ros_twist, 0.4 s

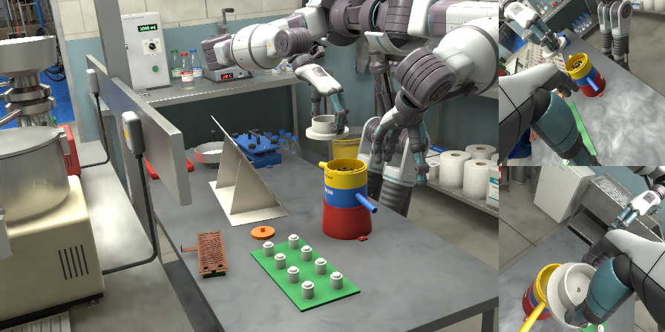R 390 321 327, 0 -1 -100, -14 99 0, 77, tips 22 6 153, 30 104 155, 6 104 154. L 425 683 305, 0 0 -100, 17 99 0, 119, tips 21 22 147, 30 -137 149, 5 -138 150. Base. Camera 1121 1533 716, -35 -88 -34, -91 40 -9

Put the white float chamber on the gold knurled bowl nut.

right_twist: {linear: {x: -0.056, y: 0.090, z: -0.122}, angular: {x: 0.01, y: -0.01, z: -0.02}}
right_gripper: {position: 0.063}
right_thumb: {thumb_x: -0.003, thumb_y: 0.001, thumb_z: -0.002}
right_index: {index_x: 0.000, index_y: 0.000, index_z: 0.000}
right_middle: {middle_x: 0.000, middle_y: 0.000, middle_z: 0.000}
left_twist: {linear: {x: 0.000, y: 0.000, z: 0.000}, angular: {x: 0.00, y: 0.00, z: 0.00}}
left_gripper: {position: 0.119}
left_thumb: {thumb_x: 0.000, thumb_y: 0.000, thumb_z: 0.000}
left_index: {index_x: 0.000, index_y: 0.000, index_z: 0.000}
left_middle: {middle_x: 0.000, middle_y: 0.000, middle_z: 0.000}
cmd_vel: {linear: {x: 0.000, y: 0.000}, angular: {z: 0.000}}
